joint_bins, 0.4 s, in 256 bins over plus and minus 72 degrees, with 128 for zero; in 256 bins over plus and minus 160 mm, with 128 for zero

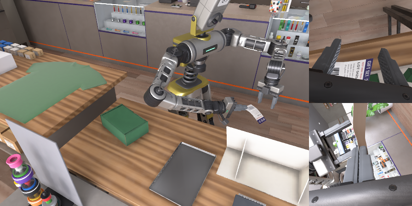R joints 70 59 -107 121 -90 -15 74, 415 -50 177, 47 87 -16, -22 -6 -97, 0. L joints 86 23 -85 92 83 -92 -22, 469 61 181, 6 -1 -100, 100 0 6, 62. Torso joints 439. Base. Camera 892 -955 892, -66 47 -58, 60 80 -4

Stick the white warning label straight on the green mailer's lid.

128 128 128 128 126 128 130 0 128 128 128 128 128 128 128 143 128 128 128 128
